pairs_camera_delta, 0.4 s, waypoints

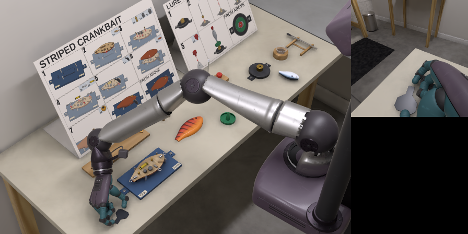R -169 300 1663, 50 77 40, -47 63 -62, 33, tips 15 14 109, 15 79 109, 6 44 74, -10 40 66, -22 39 59. Base. Camera 1408, 1 -70 -71

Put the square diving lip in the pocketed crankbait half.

position x=-1 y=+6 z=+5 rotation rx=+0.0 ry=-0.1 rz=+0.1 grip=+1 thumb thumb_x=+0 thumb_y=+0 thumb_z=+0 index index_x=+0 index_y=+0 index_z=+0 middle middle_x=+0 middle_y=+0 middle_z=-1 ring ring_x=+0 ring_y=+0 ring_z=+0 little little_x=+0 little_y=+0 little_z=+0 | base forward=+0 left=+0 turn_left=+0.0
